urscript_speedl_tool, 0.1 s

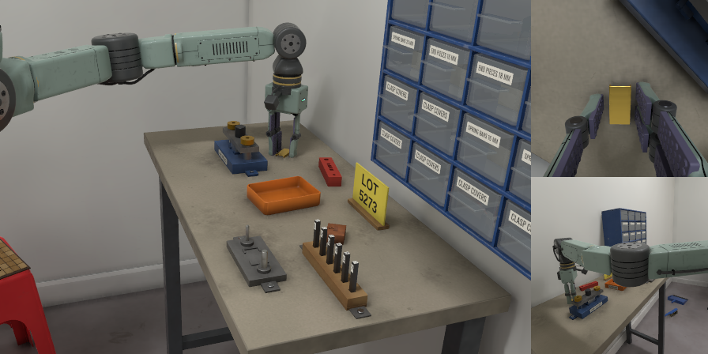R 58 489 1293, 0 100 0, -88 0 48, 33. Base. Camera 508, 1 40 92, 100 -3 0

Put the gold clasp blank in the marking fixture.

speedl(in_tool([-0.005, 0.000, -0.003, 0.00, 0.00, 0.00]), a=5)
rq_move(205)
set_base([0.000, 0.000, 0.00])
